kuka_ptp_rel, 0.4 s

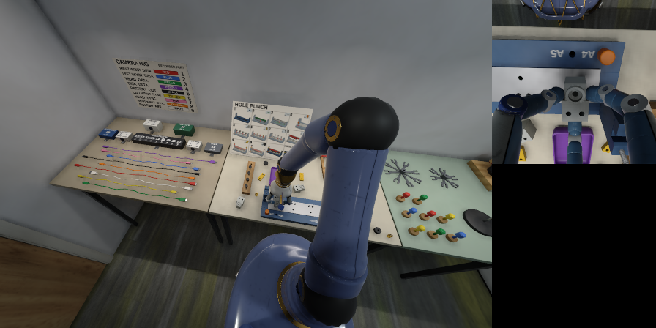R joints -6 30 10 130 -13 22 -35, 393 87 68, -1 0 -100, 48 88 -1, 34, tips 0 -22 147, 21 12 146, -24 16 147. Torso joints 573. Base. Camera 14 165 790, 61 11 -79, 18 -98 0

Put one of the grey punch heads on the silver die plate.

PTP_REL {A1 -0.75, A2 1.99, A3 -0.86, A4 -0.19, A5 -0.68, A6 -1.83, A7 0.62}
GRIP(19.1)
SET_index({index_x -1.0, index_y 1.0, index_z -1.0})
SET_middle({middle_x -0.4, middle_y -1.1, middle_z 0.0})
